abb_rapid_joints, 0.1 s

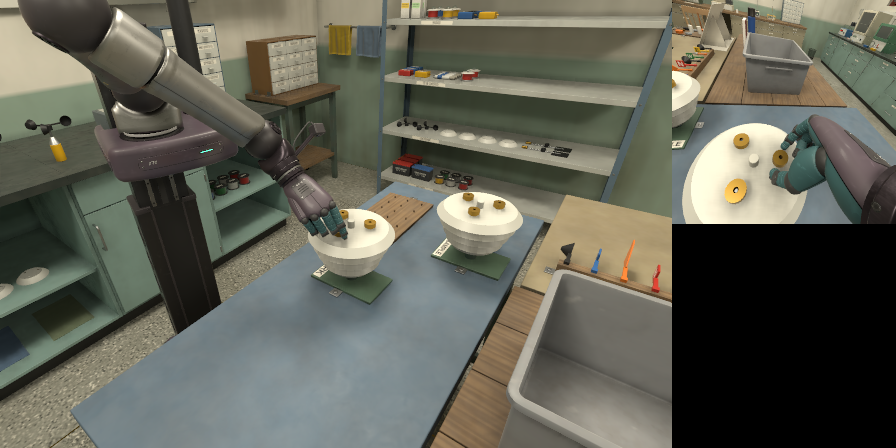R joints 20 65 55 125 34 -54 -26, 471 233 163, 11 42 -90, 98 -17 4, 20, tips 16 22 125, 15 71 125, 6 44 74, -10 40 66, -22 39 60. Torso joints 832. Base. Camera 1017 -152 577, -70 49 -51, 59 81 -3
MoveAbsJ [19.7,65.3,54.9,124.8,33.9,-54.0,-26.5], vmax, fine, tool0;
g_MoveTo 20.0;
Set_thumb [15.9,22.4,124.8];
Set_index [15.1,71.1,125.4];
Set_middle [6.4,43.7,74.3];
Set_ring [-9.8,40.0,66.4];
Set_little [-21.5,39.1,59.6];
Set_torso [831.9];
Set_base [0.0,0.0,0.0];

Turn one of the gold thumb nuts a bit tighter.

MoveAbsJ [19.6,65.6,54.6,124.6,33.6,-54.2,-26.4], vmax, fine, tool0;
g_MoveTo 17.8;
Set_thumb [15.4,25.5,124.8];
Set_index [15.1,68.4,125.4];
Set_middle [6.4,43.8,74.5];
Set_ring [-9.8,40.4,65.7];
Set_little [-21.6,39.2,59.7];
Set_base [0.1,0.2,0.0];
